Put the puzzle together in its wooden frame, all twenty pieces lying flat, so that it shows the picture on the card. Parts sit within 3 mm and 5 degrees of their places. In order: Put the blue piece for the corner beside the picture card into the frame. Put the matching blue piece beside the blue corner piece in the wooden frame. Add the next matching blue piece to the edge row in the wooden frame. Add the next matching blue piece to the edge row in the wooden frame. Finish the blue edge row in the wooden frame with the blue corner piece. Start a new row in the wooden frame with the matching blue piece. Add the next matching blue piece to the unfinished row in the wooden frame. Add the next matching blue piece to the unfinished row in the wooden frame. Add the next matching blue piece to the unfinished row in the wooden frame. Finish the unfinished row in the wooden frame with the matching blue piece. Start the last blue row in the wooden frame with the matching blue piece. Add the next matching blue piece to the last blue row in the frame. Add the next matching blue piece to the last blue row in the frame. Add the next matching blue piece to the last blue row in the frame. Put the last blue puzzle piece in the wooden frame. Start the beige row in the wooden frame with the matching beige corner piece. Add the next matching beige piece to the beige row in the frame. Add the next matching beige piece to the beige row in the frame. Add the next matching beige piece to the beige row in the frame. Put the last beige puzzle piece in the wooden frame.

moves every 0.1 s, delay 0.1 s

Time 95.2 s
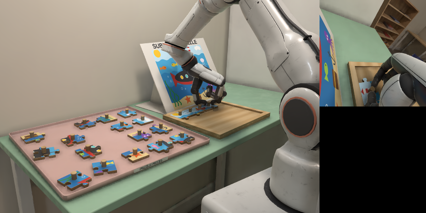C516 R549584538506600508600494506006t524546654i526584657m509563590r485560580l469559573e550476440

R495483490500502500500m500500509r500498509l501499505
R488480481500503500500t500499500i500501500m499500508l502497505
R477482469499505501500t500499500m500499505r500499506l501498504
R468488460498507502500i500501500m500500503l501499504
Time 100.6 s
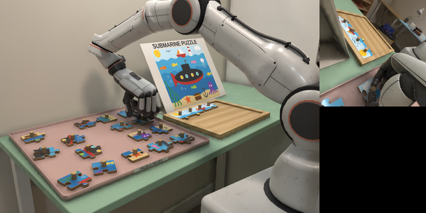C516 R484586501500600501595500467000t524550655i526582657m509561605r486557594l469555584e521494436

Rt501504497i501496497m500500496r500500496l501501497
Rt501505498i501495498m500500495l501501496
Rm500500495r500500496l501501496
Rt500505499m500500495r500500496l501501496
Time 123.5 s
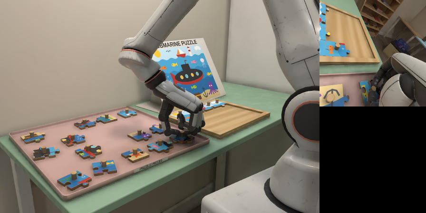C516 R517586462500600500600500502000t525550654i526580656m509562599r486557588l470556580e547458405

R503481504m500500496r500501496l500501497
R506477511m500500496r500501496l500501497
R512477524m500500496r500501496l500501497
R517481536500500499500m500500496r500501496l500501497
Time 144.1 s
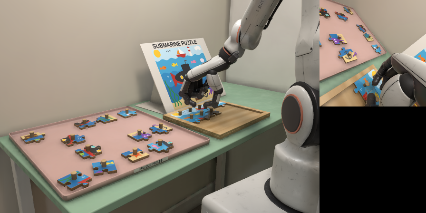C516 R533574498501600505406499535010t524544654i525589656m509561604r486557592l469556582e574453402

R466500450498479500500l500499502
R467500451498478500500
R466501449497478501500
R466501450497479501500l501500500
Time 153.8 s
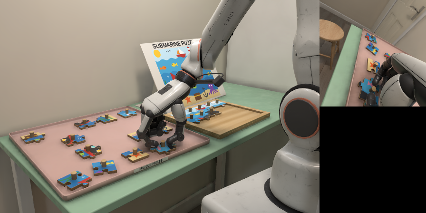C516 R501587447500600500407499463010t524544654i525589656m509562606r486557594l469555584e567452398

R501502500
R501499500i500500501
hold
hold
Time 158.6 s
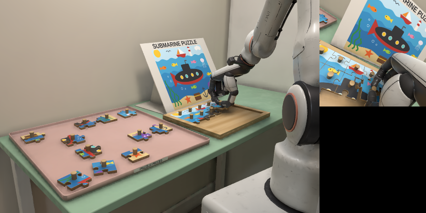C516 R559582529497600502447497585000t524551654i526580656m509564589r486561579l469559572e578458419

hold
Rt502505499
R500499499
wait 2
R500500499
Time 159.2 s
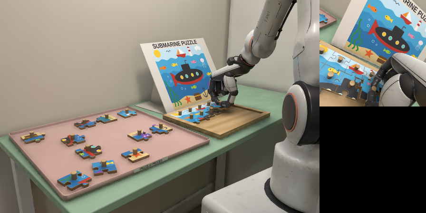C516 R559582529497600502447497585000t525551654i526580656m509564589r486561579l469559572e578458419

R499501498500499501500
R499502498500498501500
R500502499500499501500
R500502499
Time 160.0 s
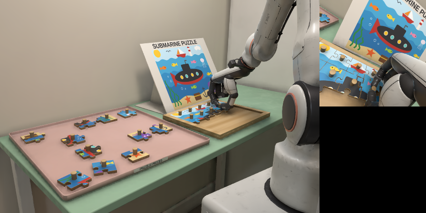C516 R559584529496600502446496584000t525551654i526580656m509564589r486561579l469559572e578459421

hold
hold
hold
R501499499t500504498i500496498
Rt500501499i500499499
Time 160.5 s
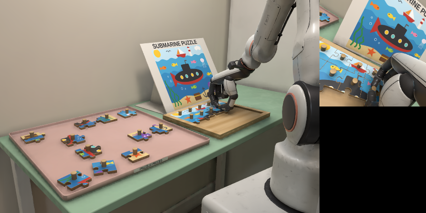C516 R559585529496600502446496584000t525551654i526580656m509564589r486561579l469559572e578459421

R500498499t500499500i500501500
Rt500499500i500501500
R500498500t500498500i500502500
R500497500t500498500i500502500
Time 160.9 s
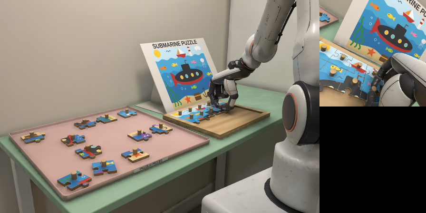C516 R559585529496600502446496584003t525549654i526582657m509564589r486561579l469559572e578459421

R500496499t500496500i499505500m500499502r500499502l500499502
R500492499m500499508
R498489497500499500500t500499500m500499508r500497508l501497507
R492484491500497500500i500501500m500500509r500498505l501498504
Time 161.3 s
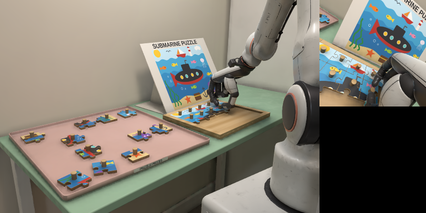C516 R559582529496600502446496584008t525546654i525587657m509563595r486560581l468558574e578459420

R484481483500495500500t500499501i500502500m500499507r500496506l501498507
R473483475500493499500m500498505r500497505l501499506
R462488468500490499500m499500503
R454494466500487499500m499500503r500500503l501500503
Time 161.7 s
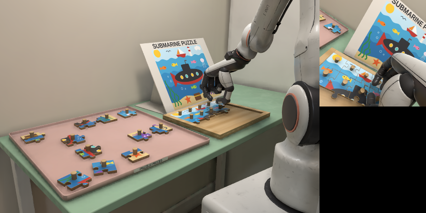C516 R550576521496600502439496579009t525545655i525589657m509561603r486555590l469555583e576455412

R449497467499485499500r500501502
R447499473499485500500m500500501
R443499477499485500500r500501502
R442499485499485500500
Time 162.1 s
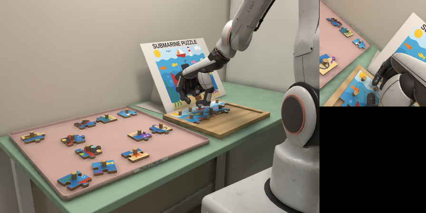C516 R525575507499600502422498562010t525544655i525589657m509561605r486556593l470555585e571453405

R439500492499484500500
R440500502499484501500
R440499508499484501500
R441499516500485501500
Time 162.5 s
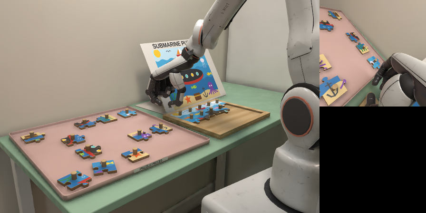C516 R498575506500600500409500541010t525544655i525589657m509561605r486557594l470555585e563457415

R444500521500486501500
R447502525500487501500
R454505526500488501500
R464509524500491502500
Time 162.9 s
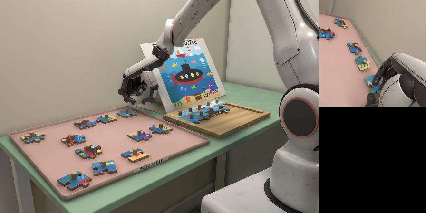C516 R478575515502600499403502524010t525545655i525589657m509561605r486557594l470555585e554465427

R475511519501494502500
R486511512501497502500
R495509505
R500505502
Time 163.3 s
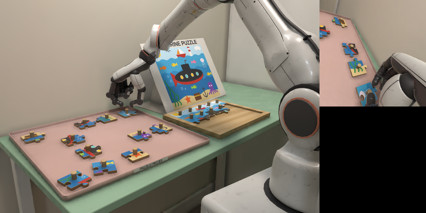C516 R468580522502600499401502515009t525545655i525589657m509561605r486557594l470555585e546476437

hold
hold
hold
hold
hold
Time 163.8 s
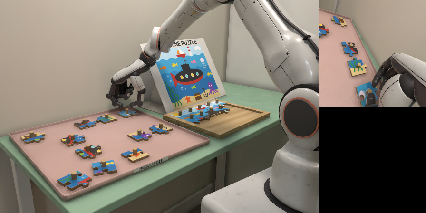C516 R468581522501600500401501516009t525545655i525589657m509561605r486557594l470555585e546477438

R502499500
hold
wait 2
R501501499
R501503499
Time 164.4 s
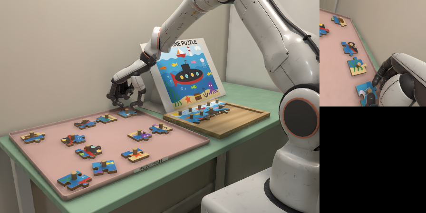C516 R468581522500600500401501516009t525545655i525589657m509561605r486557594l470555585e546476438

R500504500501500501500
R500504500
R501504500
R501505499
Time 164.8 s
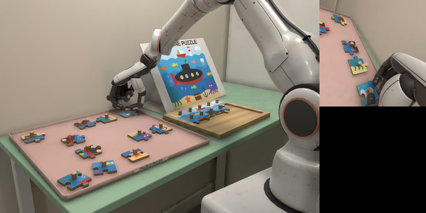C516 R468584522500600500401500516009t525545655i525589657m509561605r486557594l470555585e546477438

R501505499
R500504499
R500503500
R501503500
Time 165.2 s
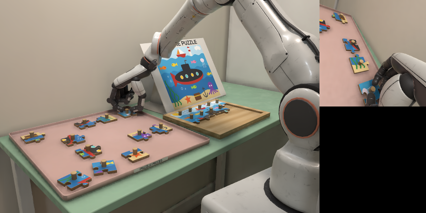C516 R468586522500600500401500516009t525545655i525589657m509561605r486557594l470555585e545478439

R501502500
R501502499
R501503499
R501499500
hold
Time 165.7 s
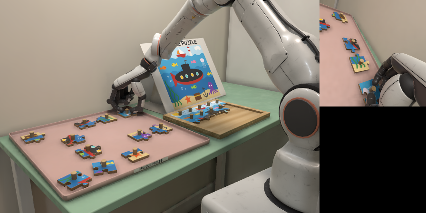C516 R468587522499600500401499516009t525545655i525589656m509561605r486557594l470555585e545478439

Ri499500500
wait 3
R501498499
Rt500503499i500497500
Rt500505499i501495500
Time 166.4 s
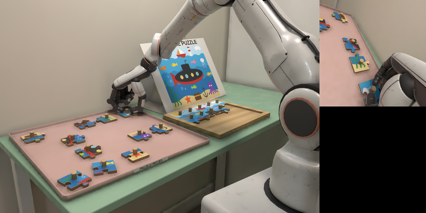C516 R468587522500600500401500516010t525545655i525589656m509561605r486557594l470555585e545478439

Rt500504500
Rt500503500i501495500
Ri500495500
Rt499502500i500495500
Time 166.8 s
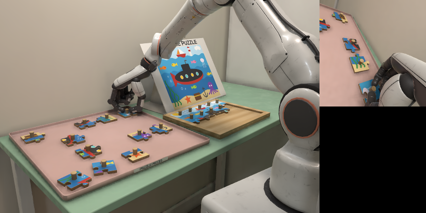C516 R468586522500600500401500516002t525549655i526584657m509561605r486557594l470555585e545478439

Rt500499500i500498500
Rt500500499i500498499r500501499l500500499
Rt501503498i501496497m500500496r500501497l500501497
Rt501506498i501495497m500500495r500500496l501500496
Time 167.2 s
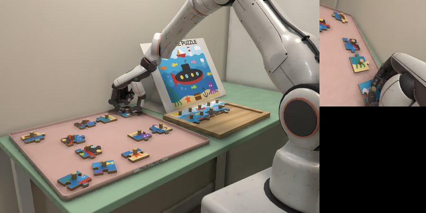C516 R468586522500600500401500516001t524549655i526582657m509561605r486557594l470555585e545478439

Rm500500495r500500496l501501496
Rt500505498i500495498m500500495r500500496l501501496
Rm500500496r500500496l501501497
Ri501495498m500500496r499501496l500501497
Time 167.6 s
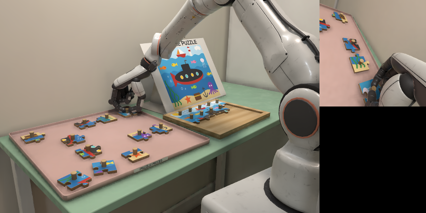C516 R468586522500600500401500516000t525551654i526580656m509561598r486557588l470557579e545478439

R500498499m500500496r499501496l500501497
R500494499m500500496r500501496l500501497
R502488499m500501496r500501496l500501497
R507479496499504500500
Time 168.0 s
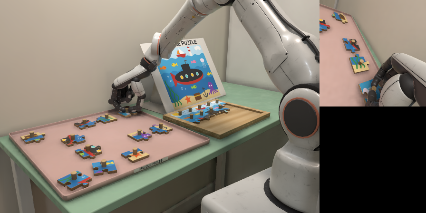C516 R468585522500600500401500516000t524551654i526580656m509562592r486558583l470558575e546477438

R513474492499510500500m500502498r499502498l500501498
R523475486500518499500
R532482481500525499500
R537489479500529499500m500500499r500502499
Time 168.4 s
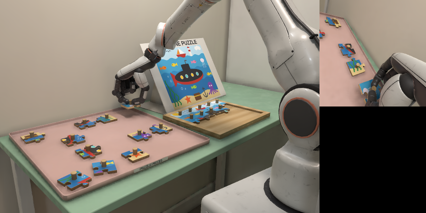C516 R473576519500600500405500531000t524551654i526580656m509564590r486560580l469559573e550469430

R538495481500530499500
R534498485500526498500
R529500489500522498500
R524500491500519498500
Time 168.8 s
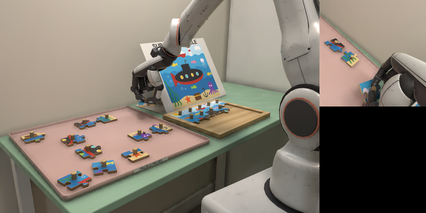C516 R489573511499600500426499568000t524551654i526580656m509564589r486561579l469559572e559457413

R522500492500517497500
R520500494500516497500
R520500495500516498500
R520500496500516498500
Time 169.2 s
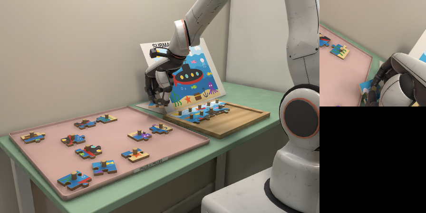C516 R499573508500600500450500587000t524551654i526580656m509564589r486561579l469559572e563454404

R520499497500516498500
R521499498501517498500
R524500498501520498500
R526500499500522498500
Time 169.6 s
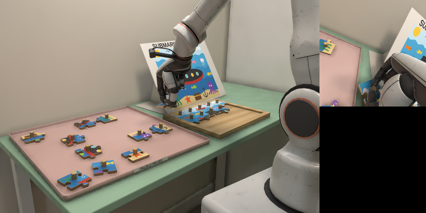C516 R508573506500600500474500597000t524551654i526580656m509564589r486561579l469559572e565453400

R531499501501526498500
R535499503501530498500
R537500505501532498500
R537500508501533498500
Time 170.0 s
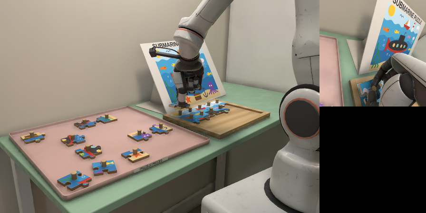C516 R522573507500600500514500599000t524551654i526580656m509564589r486561579l469559572e566452399

R536500510501533498500
R535500512500533497500
R534500515500532497500
R534501518500532498500
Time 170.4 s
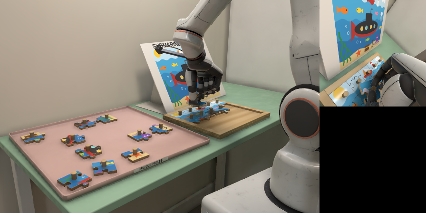C516 R537573511501600500560499580000t524551654i526580656m509564589r486561579l469559572e563454406

R535501521500533498500
R535500523501533498500
R534500525501533498500t502505499
R533501527501532498500
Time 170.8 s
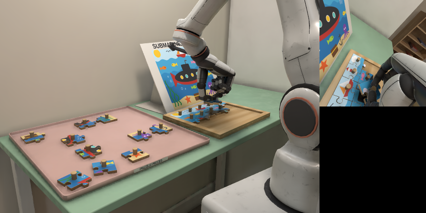C516 R552573521502600501590498543000t524551654i526580656m509564589r486561579l469559572e559460420

R531504529500531498500
R529508530500529499500
R523512525501523499500
R518515519501518499500
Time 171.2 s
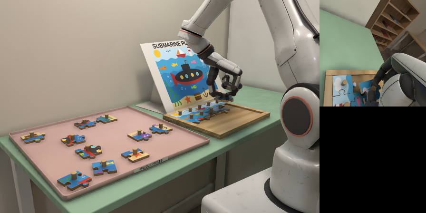C516 R565575533503600500600497499000t526551654i526580656m509564589r486561579l469559572e558473439

R510514511501510499500
R505512505
R501506500
R500501499500500500500
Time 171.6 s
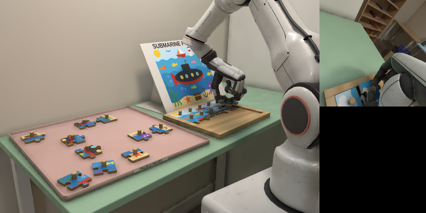C516 R569581537504600500599496486000t526551654i526580656m509564589r486561579l469559572e558478444

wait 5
R500499499
hold
hold
R500499499500499500500
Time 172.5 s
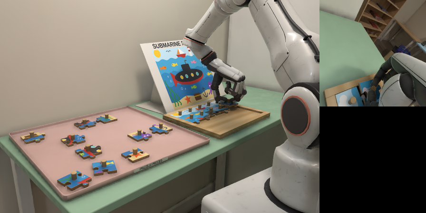C516 R569581537504600500599496486000t526551654i526580656m509564589r486561579l469559572e558478445

R500500499500496499500
R500500499499495499500
R500500499499495500500
R500501499499496500500
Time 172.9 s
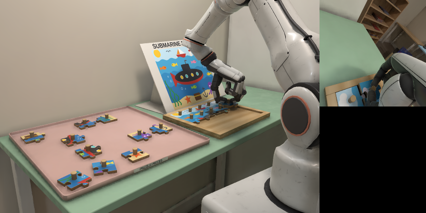C516 R569582537505600500599495491000t526551654i526580656m509564589r486561579l469559572e558477444

R500501499
R500502499
R500503499
R501504499t500505498
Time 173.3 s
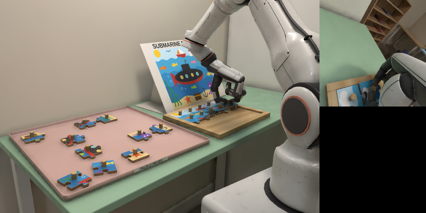C516 R569583537505600499600495494000t526551654i526580656m509564589r486561579l469559572e557477444

R501504499
R500503499
hold
R500500499
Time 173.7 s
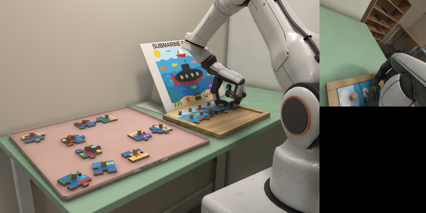C516 R569585537505600499600495494000t525551654i526580656m509564589r486561579l469559572e557478444

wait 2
R501499500
Rt500504499i500496499
R501498500t500501500i500499500
Rt500499500i500501500
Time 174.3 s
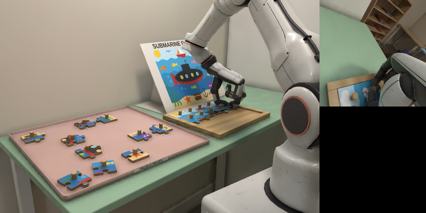C516 R569585537505600499600495494000t525551654i526581656m509564589r486561579l469559572e557478444

R500498499
R500498499t500498499i500502499
R500497499t500498500
R500496499t501496500i500504500
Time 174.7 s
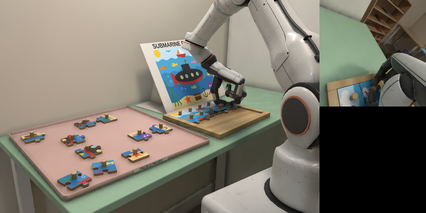C516 R569584537505600499600495494003t525549654i526583656m509564589r486561579l469559572e557478444

R500492499
R499488498t500499500i500503500m500499506r500497504l501498504
R494483492500501500500t499500500m500499508r500496505l500498504
R486480483t499499500i499502500m500500508r500498508l501497508
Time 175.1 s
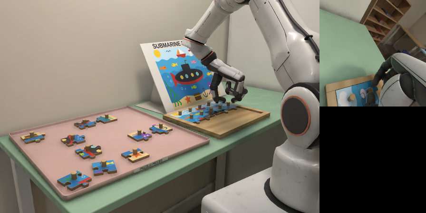C516 R568580537505600499600495494007t525546654i526587656m509563593r486559582l469558575e558477443

R477483472500501500500t499498500m500500508r500499505l500499505
R468488462500502500500m500499508l500500504
R463494456500503500500r500500503l501500502
R461497454500503500500r500500503l501500502
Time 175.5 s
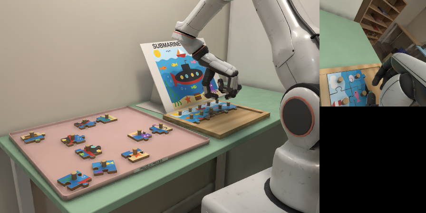C516 R557574524505600500600495491009t524545654i525589656m509562603r486557588l469556581e555470435

R462499454499503501500m500500501r500500503l501500502
R462500454r500500503l500500502
R461500454499502501500l500499502
R461500453499503501500r500500502
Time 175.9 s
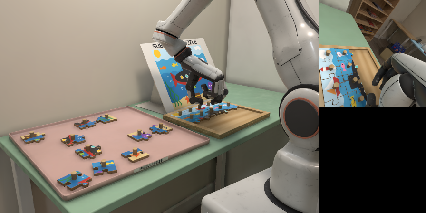C516 R538574501504600501599496488010t524544654i525589656m509561605r486557593l469556584e550464422

R461500453499503501500m500501501
R461500453498503501500l501500500
R461500453498503501500
R462499455
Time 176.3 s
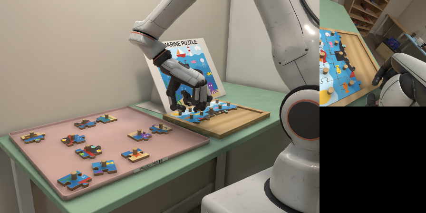C516 R522574484504600500599496484010t524544654i525589656m509562605r486557594l470555585e547462416

R461499454499502502500
R461500453499503502500
R462500454498503502500
R461500454498503502500
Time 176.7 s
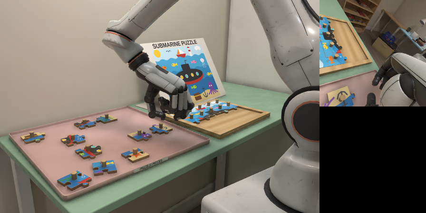C516 R503574461503600501598497480010t524544654i525589656m509562605r486557594l470555585e540462408

R460499454
R461499454499502501500
R461500453499503501500
R461500453499503502500
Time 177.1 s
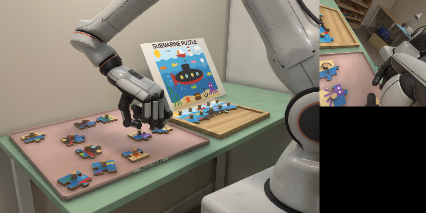C516 R488574444503600501597497477010t524544654i525589656m509562605r486557594l470555585e535463404

R461499455499502502500
R461499454499502502500
R461500454499503502500
R461500454
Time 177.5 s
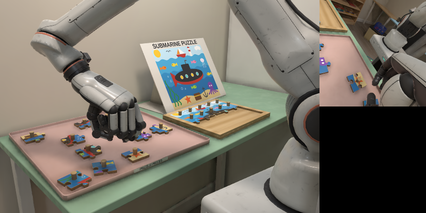C516 R468574421502600501596498473010t524544654i525589656m509562605r486557594l470555585e524468397

R463502456498502502500
R466505459498502502500
R473510468499502502500
R480514477
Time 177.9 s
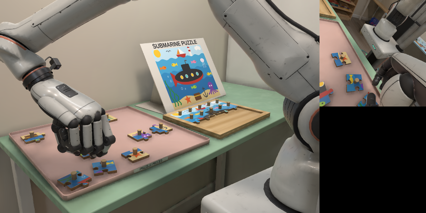C516 R453576404502600501595498470010t524544654i525589656m509562605r486557594l470555585e514476392

R489513489
R496510496
R500505500
hold
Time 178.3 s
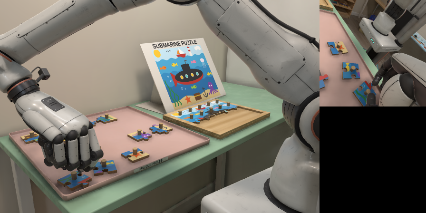C516 R450581401501600500595499470010t524544654i525589656m509562605r486557594l470555585e511478391

hold
hold
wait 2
R502499501
hold
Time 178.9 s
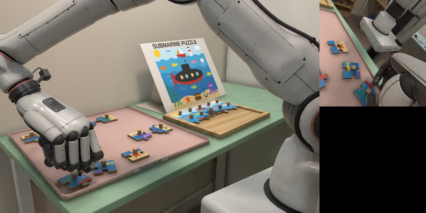C516 R450581401500600500595500470010t524544654i525589656m509562605r486557594l470555585e512478392

hold
hold
R501500500
R500502500500501500500
R500504501
